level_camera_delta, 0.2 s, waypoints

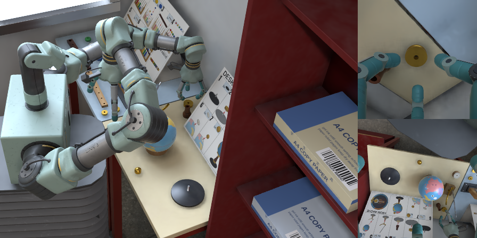R -121 1106 1193, 0 100 0, -11 0 99, 142, tips 0 -82 147, 71 41 147, -71 41 147. L 140 1472 1633, 0 100 0, -19 0 98, 53, tips 0 34 147, 30 -17 147, -30 -17 147. Base. Camera 1533, 5 70 71, 100 -7 0

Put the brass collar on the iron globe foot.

R500500500 L500503500500500500501t500500500i500500500m500500500 B500500500
